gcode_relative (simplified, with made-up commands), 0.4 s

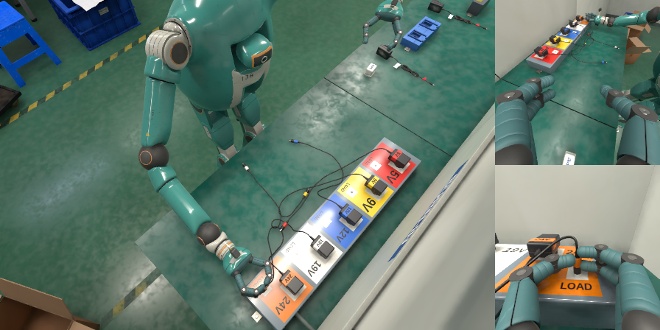R 650 -496 874, 100 2 3, 2 -100 8, 3, tips 0 -11 129, 12 8 130, -12 10 131. L 400 360 1044, 30 -81 -50, -94 -35 0, 68, tips 0 43 145, 12 -42 146, -12 -42 146. Base. Camera 745 -630 1841, -37 34 -86, 72 69 -3

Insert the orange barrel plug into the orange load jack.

T1 G91 G1 X-1.0 Y0.1 Z-6.2 A0.0 B0.0 C0.0 S0.0
T2 G91 G1 X0.0 Y0.0 Z0.0 A0.0 B0.0 C0.0 S68.1
